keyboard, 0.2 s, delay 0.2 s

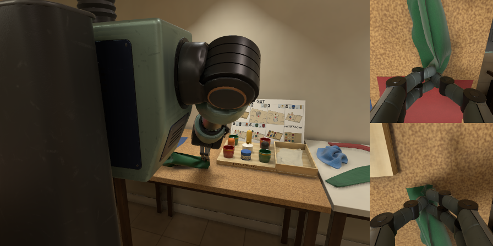R 91 453 948, -2 100 -3, -36 -3 -93, 0, tips 0 -14 144, 12 0 145, -12 -2 145. L -89 423 1007, -1 100 -4, -36 -4 -93, 0, tips 0 9 146, 12 -1 147, -12 -2 146. Base. Camera 510, -1 28 96, 100 2 0

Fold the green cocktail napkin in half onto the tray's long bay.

R> a1 f3 s3 k1 L> a1 f10 s1
